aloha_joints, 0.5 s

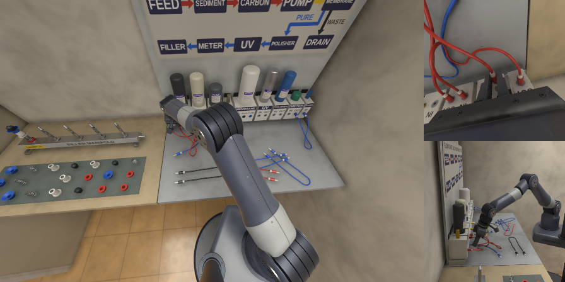R joints -60 59 51 -14 53 38, 434 559 81, 31 17 -93, -47 88 0, 13. Torso joints 503. Base. Head 23 54. Camera 8 184 678, 54 23 -81, 39 -92 0
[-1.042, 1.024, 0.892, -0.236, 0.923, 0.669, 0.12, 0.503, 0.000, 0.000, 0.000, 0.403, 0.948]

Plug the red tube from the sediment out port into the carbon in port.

[-1.028, 1.064, 0.808, -0.224, 0.963, 0.640, 0.00, 0.503, 0.000, 0.000, 0.000, 0.400, 0.946]
